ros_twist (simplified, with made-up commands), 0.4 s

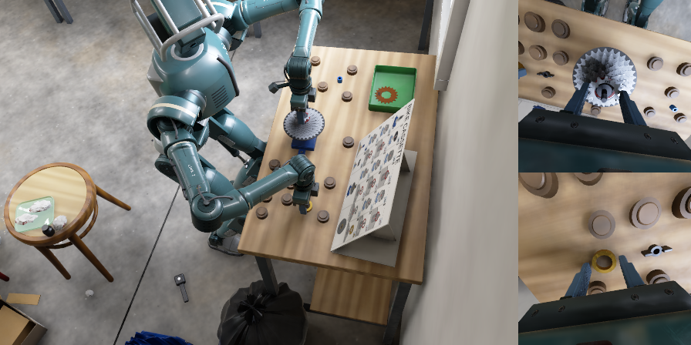R 438 -261 25, 0 0 -100, -3 100 0, 51. L 377 2 141, 0 -1 -100, -3 100 -1, 55. Base. Camera 691 -1012 1462, -25 48 -84, 95 27 -13

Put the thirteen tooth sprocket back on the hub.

right_twist: {linear: {x: 0.000, y: 0.000, z: -0.022}, angular: {x: 0.00, y: 0.00, z: 0.00}}
right_gripper: {position: 0.051}
left_twist: {linear: {x: 0.000, y: -0.001, z: -0.025}, angular: {x: 0.00, y: 0.00, z: 0.00}}
left_gripper: {position: 0.045}
cmd_vel: {linear: {x: 0.000, y: 0.000}, angular: {z: 0.000}}
